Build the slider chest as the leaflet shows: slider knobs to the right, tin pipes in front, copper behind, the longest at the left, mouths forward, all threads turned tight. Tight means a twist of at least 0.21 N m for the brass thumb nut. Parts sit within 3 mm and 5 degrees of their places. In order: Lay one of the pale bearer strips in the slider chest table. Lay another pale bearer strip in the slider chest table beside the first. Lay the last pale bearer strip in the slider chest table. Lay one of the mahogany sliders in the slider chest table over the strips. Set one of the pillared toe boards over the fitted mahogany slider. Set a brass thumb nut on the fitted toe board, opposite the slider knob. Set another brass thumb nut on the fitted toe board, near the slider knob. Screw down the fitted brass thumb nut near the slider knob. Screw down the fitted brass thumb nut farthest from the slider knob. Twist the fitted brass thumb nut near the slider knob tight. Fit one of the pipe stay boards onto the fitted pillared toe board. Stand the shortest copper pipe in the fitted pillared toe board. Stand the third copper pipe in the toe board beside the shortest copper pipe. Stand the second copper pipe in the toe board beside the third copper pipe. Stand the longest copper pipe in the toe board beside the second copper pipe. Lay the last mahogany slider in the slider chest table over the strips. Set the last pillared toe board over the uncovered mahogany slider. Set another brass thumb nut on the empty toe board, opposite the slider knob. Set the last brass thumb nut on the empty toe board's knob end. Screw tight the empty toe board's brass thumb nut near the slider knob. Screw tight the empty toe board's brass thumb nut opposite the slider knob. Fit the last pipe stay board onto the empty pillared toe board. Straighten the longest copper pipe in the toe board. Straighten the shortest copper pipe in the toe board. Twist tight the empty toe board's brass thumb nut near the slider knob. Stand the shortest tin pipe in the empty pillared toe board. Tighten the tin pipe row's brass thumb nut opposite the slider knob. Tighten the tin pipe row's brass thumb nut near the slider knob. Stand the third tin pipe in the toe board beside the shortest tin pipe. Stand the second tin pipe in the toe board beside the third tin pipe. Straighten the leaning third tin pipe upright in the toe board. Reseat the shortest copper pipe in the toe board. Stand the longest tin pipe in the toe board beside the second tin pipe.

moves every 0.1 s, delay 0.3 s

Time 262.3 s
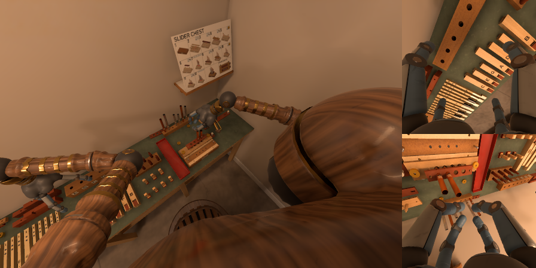C557 R485669375443582509419443514032t500474678i520500678m500526678r480500678e620615326 L319685284500600500591500541195t500610679i610500679m500390679r390500679e420635297 E475556

R454502516501500489500t500499501i503500501m500501501r497500501
R453503516500500490500t500503499i497500498m500495497r503500498
R452505516500500490500t500498501i504500502m500502501r495500502
R452506516500500489500t500503499i496500498m500495498r503500498
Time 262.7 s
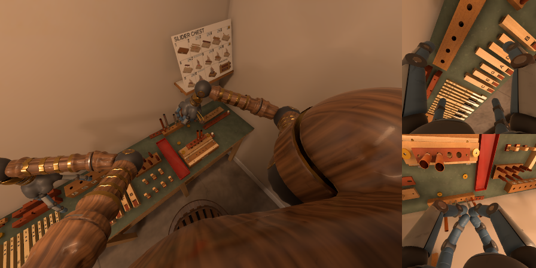C557 R466668384459591509410459514014t500482675i511500673m500515674r489500673e593619345 L320685283500600500591500541195t500610679i610500679m500390679r390500679e420635296 E475556

R452507516501500489500t500505497i493500496m500492496r507500496e427476523
R452508516501500489500t500498502i507500503m500505503r493500503
R455511516500500489500
R463517515500500491500
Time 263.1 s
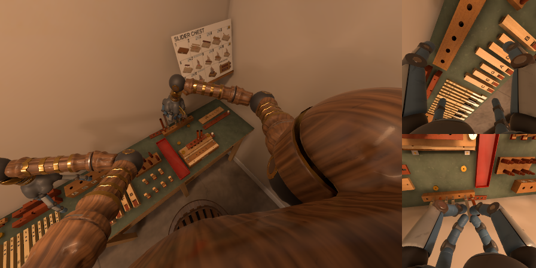C557 R446671391475597507404474514019t500479677i516500676m500518676r484500676e565611360 L320685283500600500591500541195t500610679i610500679m500390679r390500679e420635296 E475556

R473523512501500493500
R486528507
R496531503501499499500e484510493
R502529501e492509495
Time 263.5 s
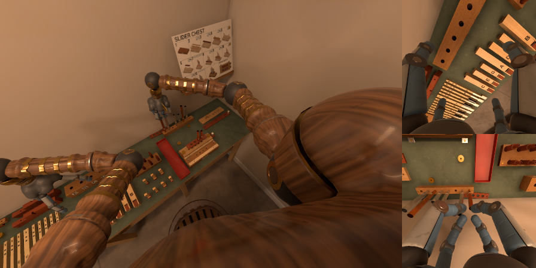C557 R428676399491599506401491514024t500478678i521500678m500521678r479500678e534603365 L320685283500600500591500541195t500610679i610500679m500390679r390500679e421635296 E475556

R503523500
R503512499
R501503498
R501499499
